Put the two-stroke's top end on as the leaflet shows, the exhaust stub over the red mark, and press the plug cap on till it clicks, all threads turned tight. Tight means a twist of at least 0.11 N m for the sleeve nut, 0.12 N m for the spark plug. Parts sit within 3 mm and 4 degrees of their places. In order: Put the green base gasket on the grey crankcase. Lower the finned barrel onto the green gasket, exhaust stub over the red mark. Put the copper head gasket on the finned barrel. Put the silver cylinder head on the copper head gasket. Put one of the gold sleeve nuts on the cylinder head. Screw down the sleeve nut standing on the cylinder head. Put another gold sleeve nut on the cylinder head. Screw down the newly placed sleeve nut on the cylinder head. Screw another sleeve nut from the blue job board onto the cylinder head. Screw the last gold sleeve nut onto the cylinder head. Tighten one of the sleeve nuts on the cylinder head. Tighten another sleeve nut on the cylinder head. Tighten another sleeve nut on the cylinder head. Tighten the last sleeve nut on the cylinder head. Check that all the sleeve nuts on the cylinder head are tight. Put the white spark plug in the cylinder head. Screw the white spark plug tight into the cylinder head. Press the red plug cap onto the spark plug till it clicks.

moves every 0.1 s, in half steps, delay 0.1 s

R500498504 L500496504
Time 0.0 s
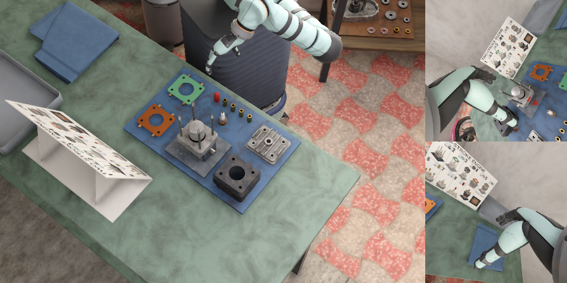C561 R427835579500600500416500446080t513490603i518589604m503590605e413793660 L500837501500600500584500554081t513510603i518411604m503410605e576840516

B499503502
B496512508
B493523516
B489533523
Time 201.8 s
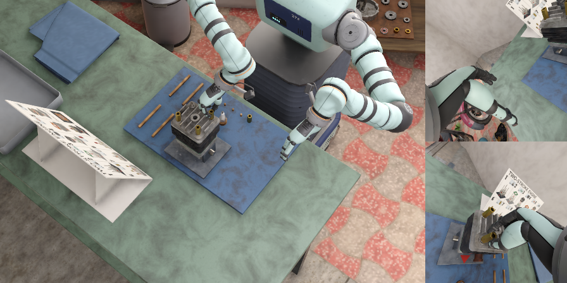C561 R491872480502600500407502463000t507530605i520547606m505538557e482822559 L550862445500600500575500566081t513507604i517414605m503414605e625863471

Rt508508497
Rt508509497i497490496
Ri498490496
Rt506511497
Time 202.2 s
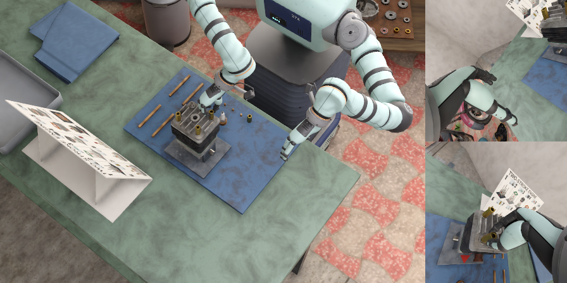C561 R491872480502600500407502463003t511528605i516549606m505538558e482822559 L550862445500600500575500566081t513507604i517414605m503414605e625863471

Rt506511496
Rt502501499i498498499
Rt502498499i499501499
Rt502497499i499502499
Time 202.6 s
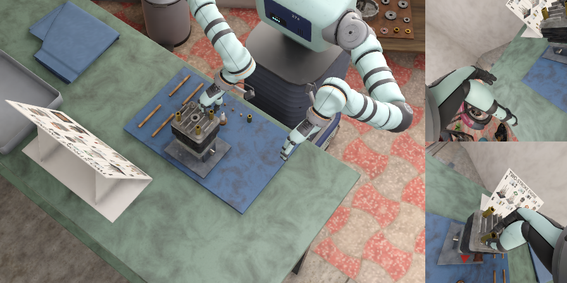C561 R491872480502600500407502463005t512526605i514550606m505538558e482822559 L550862445500600500575500566081t513507604i517414605m503414605e625863471

Rt499498499i502502499
Rt494500500i505500500
Rt490503500i508497500
Rt490505500i508495500
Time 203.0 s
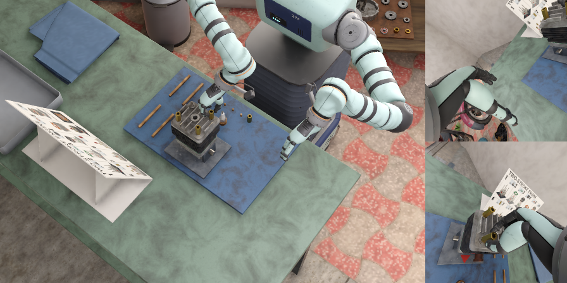C561 R491872480502600500407502463007t510525604i517551605m505538558e482822558 L551862445500600500575500566081t513507604i517414605m503414605e625863471

Rt496506500i505494499
Rt502507499i499492498
Rt507509499i495490497
Rt508509499i494490497
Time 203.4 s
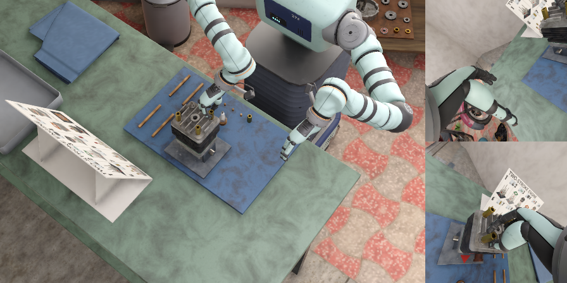C561 R491872480502600500407502463000t504531604i522545605m505538558e482822558 L551862445500600500575500566081t513507604i517414605m503414605e625863471

Rt509506500i496492498
Rt509506499i497492497
hold
Rt508508497i497491496
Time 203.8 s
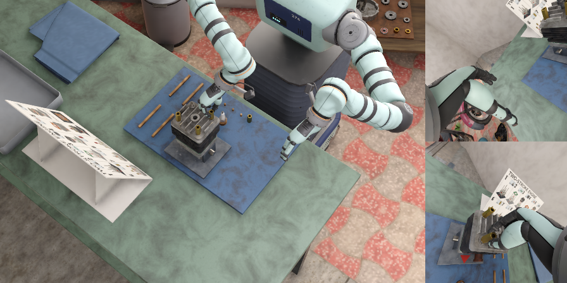C561 R491872480502600500407502463001t507529605i520547606m505538558e482822559 L551862445500600500575500566081t513507604i517414605m503414605e625863471

Ri496491496
Rt507510497
Rt507510497
Rt506511496
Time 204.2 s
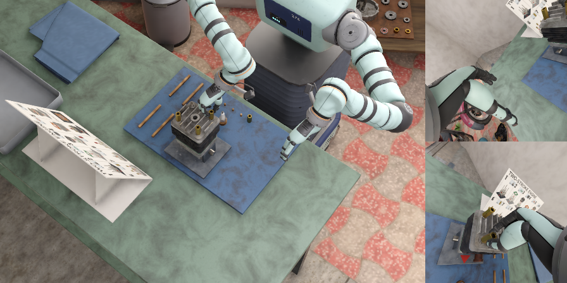C561 R491872480502600500407502463003t510528605i515549606m505538558e482822558 L550862445500600500575500566081t513507604i517414605m503414605e625863471

Ri500489496
Rt502499499i499500499
Rt502497499i499503499
Rt500497499
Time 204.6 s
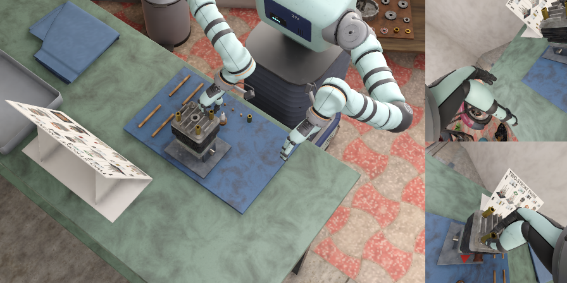C561 R491872480502600500407502463005t513526604i513550605m505538558e482822558 L550862445500600500575500566081t513507604i517414605m503414605e625863471

Rt496499500i504501500
Rt492502500i508498500
Rt490504500i509496500
Rt493506500i506494499
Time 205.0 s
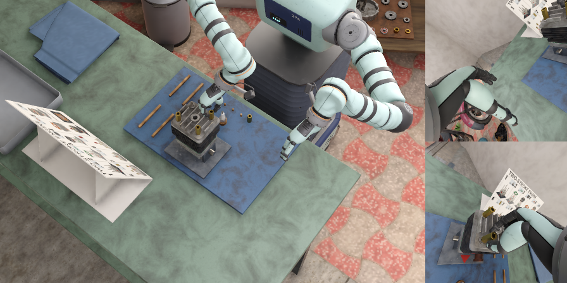C561 R491872480502600500407502463006t508525604i519551605m505538558e482822558 L551862445500600500575500566081t513507604i517414605m503414605e625863471

Rt499507500i501493499
Rt505509499i496491498
Rt508509498i494490497
Rt509506499i496492497
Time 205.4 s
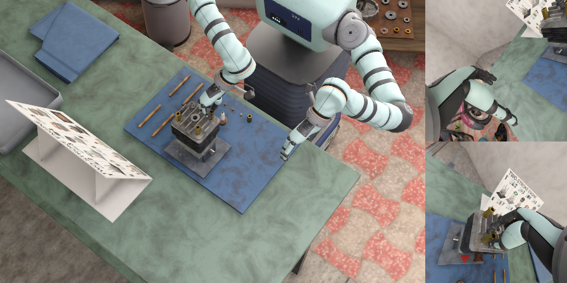C561 R491872480502600500407502463000t504531604i522546605m505538558e482822558 L551862445500600500575500566081t513507604i517414605m503414605e625863471

Ri497492497
Ri497492497
Rt508507498i496492496
Rt508508497i496491496
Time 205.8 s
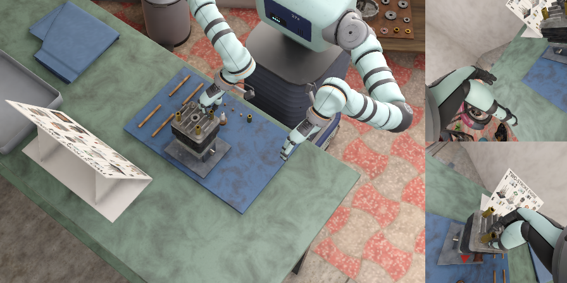C561 R491872480502600500407502463001t508529605i518547606m505538558e482822558 L550862445500600500575500566081t513507604i517414605m503414605e625863471

Rt508509497
Ri498490496
Rt506511496
hold
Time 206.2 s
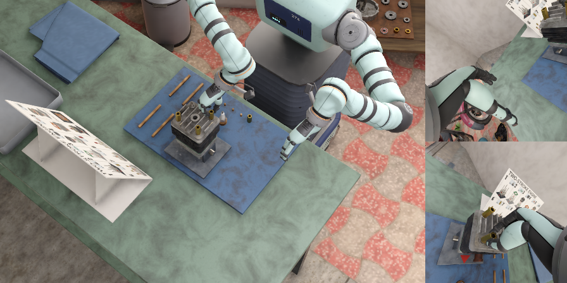C561 R491872480502600500407502463003t511527605i514548605m505538558e482822559 L550862445500600500575500566081t513507604i517414605m503414605e625863471

Rt502501499i500499499
Rt501498499i500502499
Rt501497499i500502499
Rt498498500i502501500
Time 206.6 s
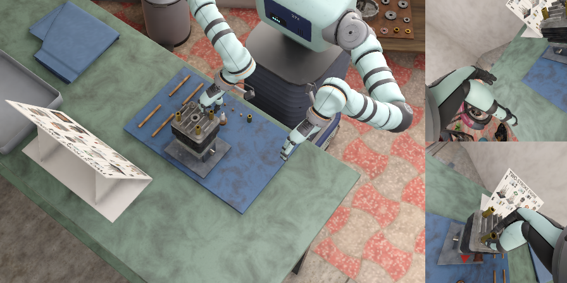C561 R491872480502600500407502463006t513526604i513550605m505538558e482822558 L550862445500600500575500566081t513507604i517414605m503414605e625863471

Rt493500500i506499500
Rt490503500i509497500
R500498504t491505500i508495500
Rt497506500i503494499
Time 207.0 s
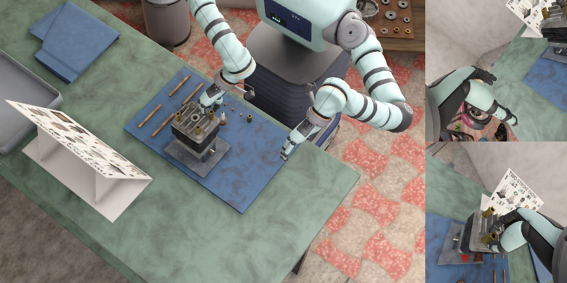C561 R491872480502600500407502463005t505526604i521550605m505538558e482822558 L551862445500600500575500566081t513507604i517414605m503414605e625863471

Rt504508499i498492498
Rt508510499i495490497
Rt509507499
hold
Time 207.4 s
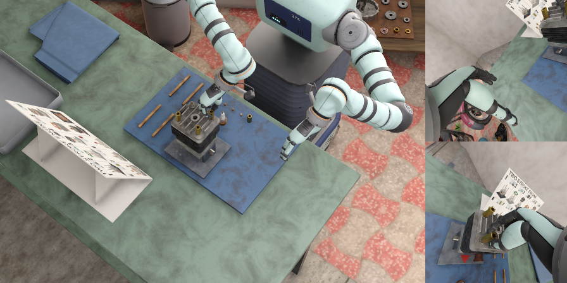C561 R491872480502600500407502463000t505531604i521546605m505538558e482822558 L550862445500600500575500566081t513507604i517414605m503414605e625863471

Ri496492497
Rt508507498
Ri496491496
Rt508509497
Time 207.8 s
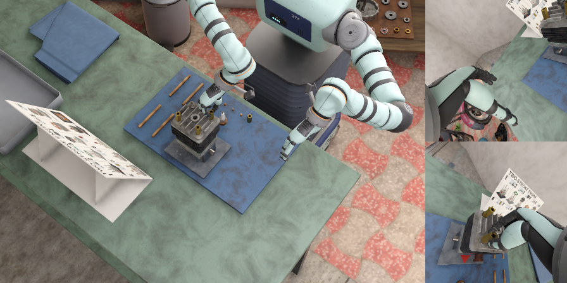C561 R491872480502600500407502463001t508529605i519548606m505538558e482822558 L550862445500600500575500566081t513507604i517414605m503414605e625863471

Ri497490496
hold
Rt506511496
Rt502501499i500498499
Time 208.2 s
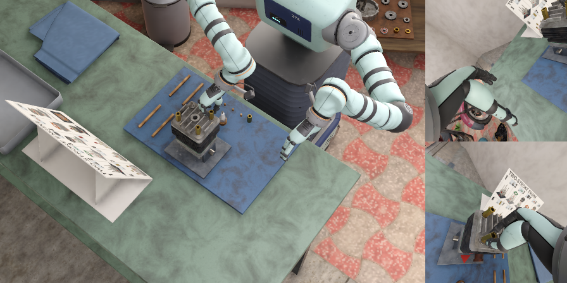C561 R491872480502600500407502463003t512527605i514549606m505538558e482822558 L550862445500600500575500566081t513507604i517414605m503414605e625863471

Rt501499499i500501499
Rt501497499i500502499
Rt499498499i501502499
Rt495499500i505500500
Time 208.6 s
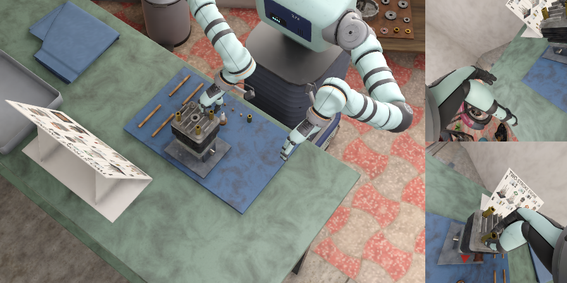C561 R491872480502600500407502463007t513525604i513551605m505538558e482822558 L550862445500600500575500566081t513507604i517414605m503414605e625863471

Rt491502500i508497500
Rt490505500i508495500
Rt495506500i505494499
Rt501507500i500493499
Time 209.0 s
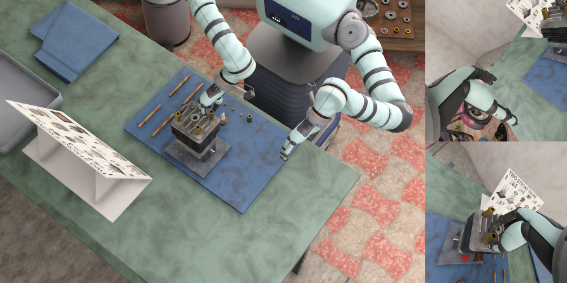C561 R491872480502600500407502463003t504527604i522549605m505538558e482822558 L550862445500600500575500566081t513507604i517414605m503414605e625863471

Rt506509499i496491497
Rt508509499i495490497
Rt508506499i495492497
Rt508506499
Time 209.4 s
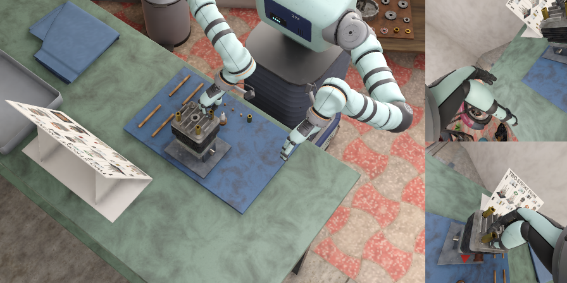C561 R491872480502600500407502463000t505531604i521546605m505538558e482822558 L551862445500600500575500566081t513507604i517414605m503414605e625863471

Rt508506498
Rt508508497i497491496
Rt508509497
Rt508509497i497490496
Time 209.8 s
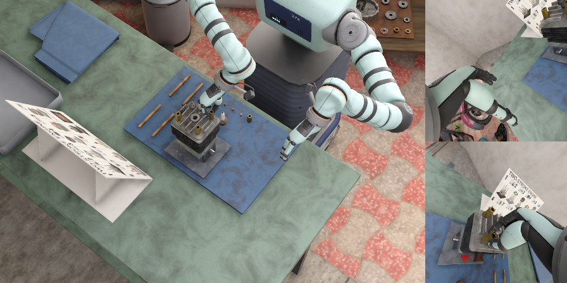C561 R491872480502600500407502463002t509528604i517548606m505538558e482822558 L550862445500600500575500566081t513507604i517414605m503414605e625863471

Rt507510497
hold
Rt505511496
Rt502500499i499499499
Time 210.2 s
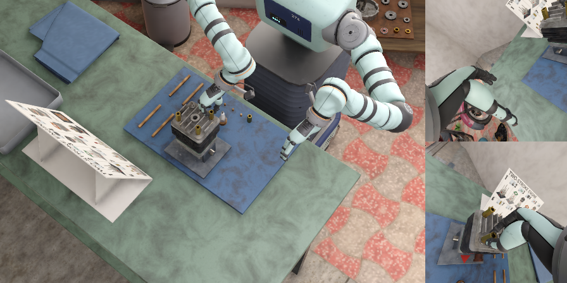C561 R491872480502600500407502463003t512527605i514549606m505538558e482822558 L550862445500600500575500566081t513507604i517414605m503414605e625863471

Rt501497499i499502499
Ri499502499
Rt497498499i503501499
Rt492501500i507499500
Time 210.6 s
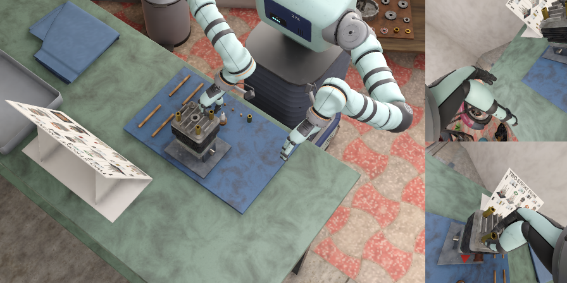C561 R491872480502600500407502463007t513525604i514551605m505538558e482822558 L551862445500600500575500566081t513507604i517414605m503414605e625863471

Rt490504500i509496500
Rt492506500i507494500
Rt498506500i502493499
Rt504508500i497491498
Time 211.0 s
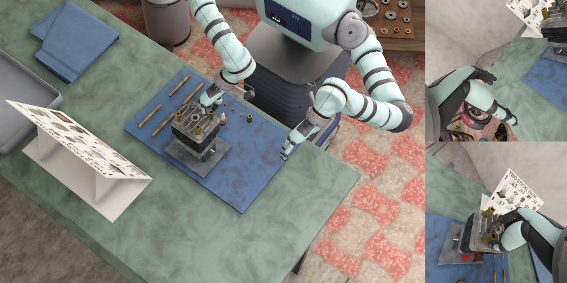C561 R491872480502600500407502463002t503528604i523548605m505538558e482822558 L550862445500600500575500566081t513507604i517414605m503414605e625863471

Rt508509499i495490497
Rt509506499i495492497
hold
hold
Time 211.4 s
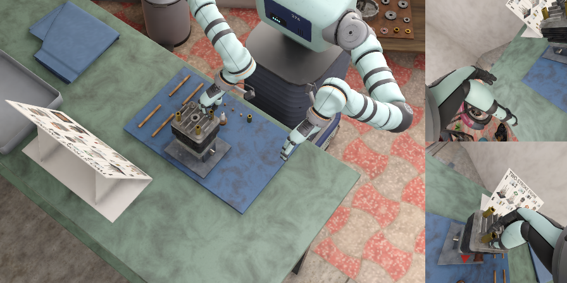C561 R491872480502600500407502463000t506530604i520547606m505538558e482822558 L550862445500600500575500566081t513507604i517414605m503414605e625863471

Rt508508498i497491496
hold
Rt508509497i497490496
hold
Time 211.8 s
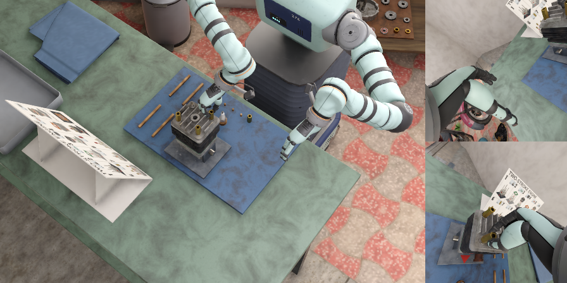C561 R491872480502600500407502463002t509528605i517548606m505538558e482822558 L550862445500600500575500566081t513507604i517414605m503414605e625863471

Rt507510496
Ri500489496
Rt502501499i499498499
Rt502498499i499501499
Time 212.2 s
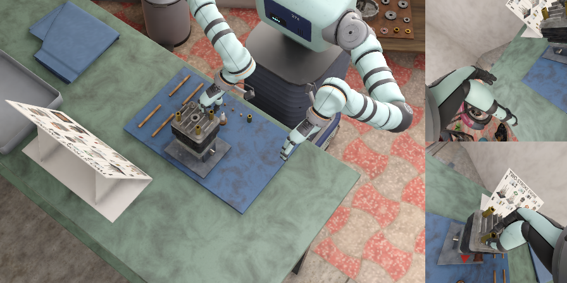C561 R491872480502600500407502463004t513527604i514549606m505538558e482822558 L550862445500600500575500566081t513507604i517414605m503414605e625863471

Rt501497499i499503499
Rt498498500i501502499
Rt494500500i505500499
Rt491503500i509497500
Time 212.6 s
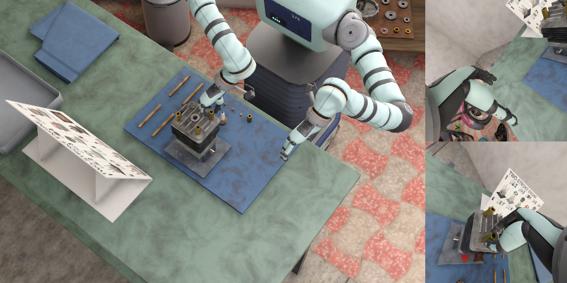C561 R491872480502600500407502463008t511524604i515552605m505538558e482822558 L551862445500600500575500566081t513507604i517414605m503414605e625863471

Rt491505500i509495500
Rt495506500i504494500
Rt502507499i499492498
Rt507509499i495490498
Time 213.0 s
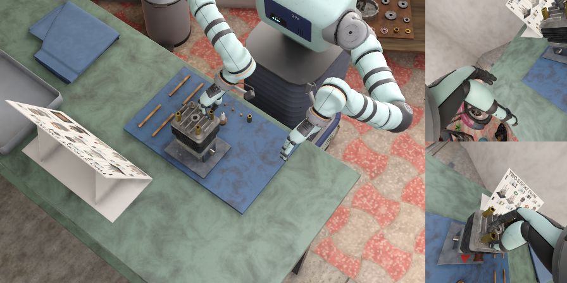C561 R491872480502600500407502463000t503529604i523547605m505538558e482822558 L550862445500600500575500566081t513507604i517414605m503414605e625863471

Rt508509499i495490497
Rt509506499i496492497
R500498504i496492497
Ri496492496
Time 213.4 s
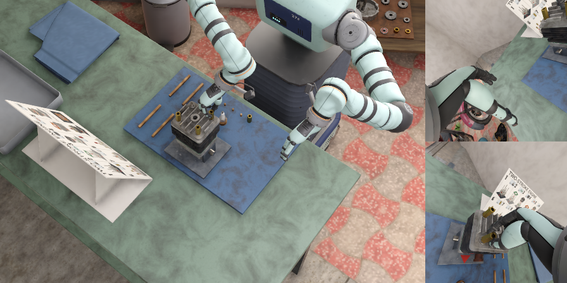C561 R491872480502600500407502463000t506530604i521546606m505538558e482822558 L551862445500600500575500566081t513507604i517414605m503414605e625863471

Rt508508498
Rt508509497i497491496
Ri497490496
hold
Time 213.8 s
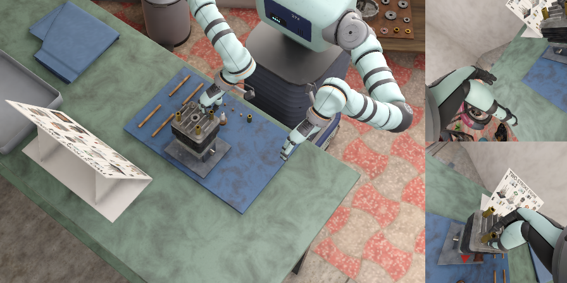C561 R491872480502600500407502463002t510528605i516549606m505538558e482822558 L550862445500600500575500566081t513507604i517414605m503414605e625863471

Rt507510496
hold
Rt502499499i499500499
Rt501497499i499503499
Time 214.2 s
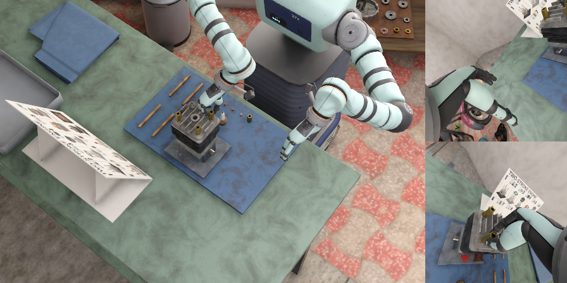C561 R491872480502600500407502463003t513527604i514549606m505538558e482822558 L550862445500600500575500566081t513507604i517414605m503414605e625863471

Rt500497500i500502499
Rt496499500i504501500
Rt492501500i508498500
Rt490504500i509495500
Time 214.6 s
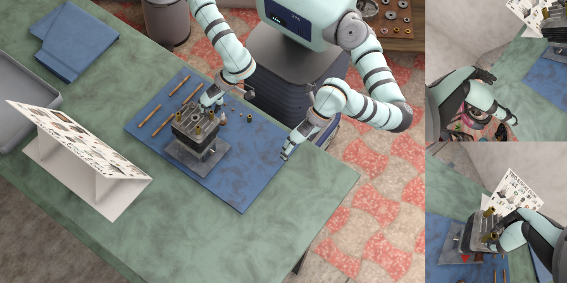C561 R491872480502600500407502463008t511524604i516552605m505538558e482822558 L551862445500600500575500566081t513507604i517414605m503414605e625863471

Rt493506500i506494499
Rt499507500i500493499
Rt505509499i496491498
Rt508509498i494490497
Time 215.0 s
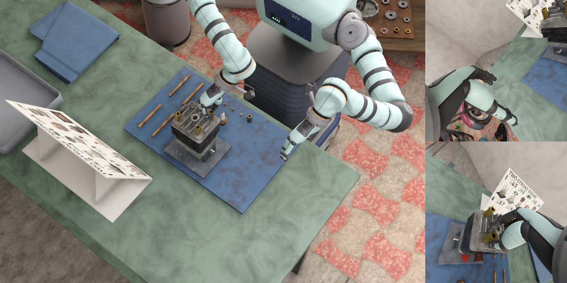C561 R491872480502600500407502463000t504530604i523546605m505538558e482822558 L551862445500600500575500566081t513507604i517414605m503414605e625863471

Rt509506499i496492497
hold
Ri497492497
Rt508508498i496491496
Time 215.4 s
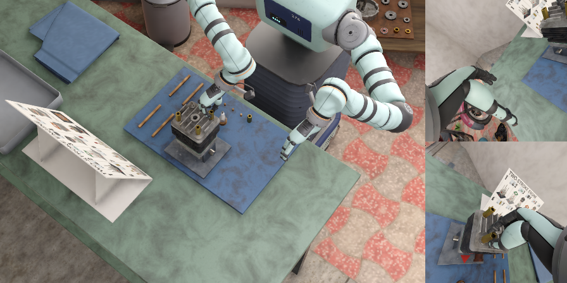C561 R491872480502600500407502463000t506530604i520547606m505538558e482822558 L550862445500600500575500566081t513507604i517414605m503414605e625863471

Rt508508497
Rt508509497
Ri498490496
Ri499489496
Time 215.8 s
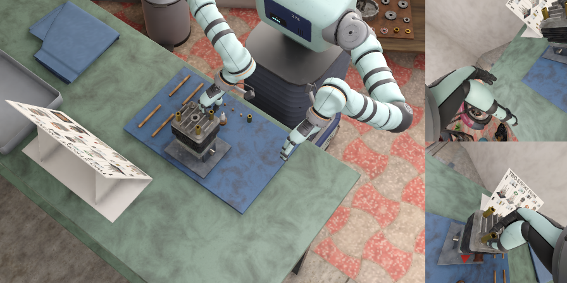C561 R491872480502600500407502463003t510528605i516548606m505538558e482822558 L550862445500600500575500566081t513507604i517414605m503414605e625863471

Rt506511496
Rt502501499i500499499
Rt501497499i499502499
Ri499502499
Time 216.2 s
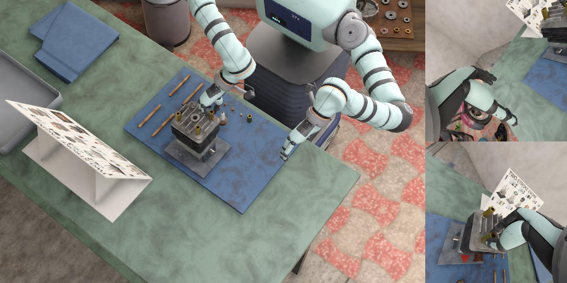C561 R491872480502600500407502463005t513527605i514550606m505538558e482822558 L550862445500600500575500566081t513507604i517414605m503414605e625863471

Rt498498499i502501499
Rt493500500i506499500
Rt490503500i509496500
Rt491505500i508495500
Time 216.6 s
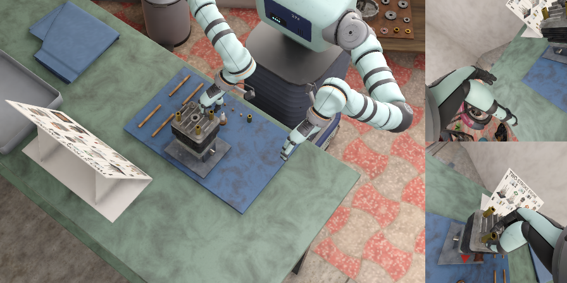C561 R491872480502600500407502463007t509525604i517551605m505538558e482822558 L551862445500600500575500566081t513507604i517414605m503414605e625863471

Rt497506500i503494499
Rt504508499i498492498
Rt508510499i495490497
Rt509507499
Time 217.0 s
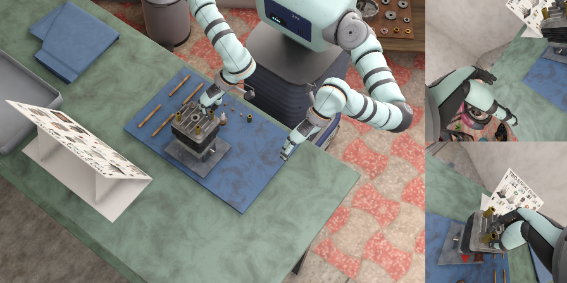C561 R491872480502600500407502463000t505531604i522546605m505538558e482822558 L551862445500600500575500566081t513507604i517414605m503414605e625863471

hold
R500498504i496492497
Rt508507498
Ri496491496
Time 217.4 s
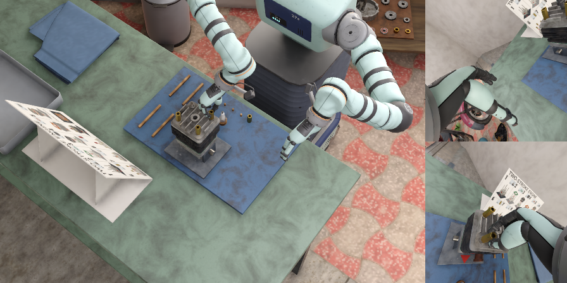C561 R491872480502600500407502463000t507530605i519547606m505538558e482822558 L550862445500600500575500566081t513507604i517414605m503414605e625863471

Rt508509497
Ri498490496
hold
Rt506511496i499489496
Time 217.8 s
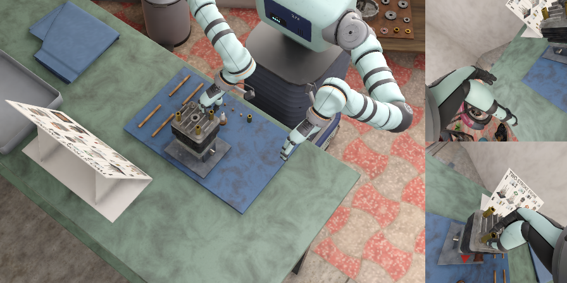C561 R491872480502600500407502463003t511528605i515549606m505538558e482822558 L550862445500600500575500566081t513507604i517414605m503414605e625863471

Rt503501499i498498499
Rt502498499i498501499
Rt501497499i499502499
Rt499498500i501502499
